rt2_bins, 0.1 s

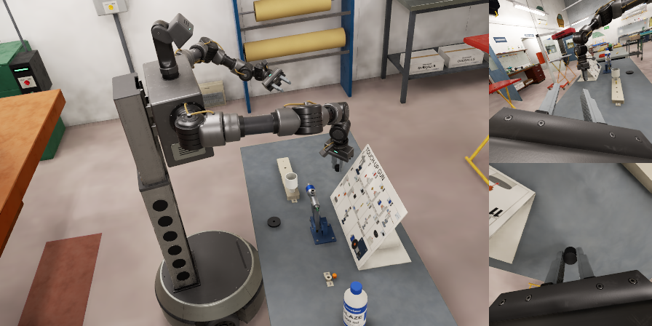R 629 -164 801, 2 11 -99, -55 83 8, 23. L 571 308 968, 27 -96 1, -85 -24 -47, 41. Base. Camera 15 -1487 1967, 13 78 -61, 96 -26 -12

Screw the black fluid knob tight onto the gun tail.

0 119 123 139 141 125 132 216 128 128 128 128 128 128 161 128 128 128
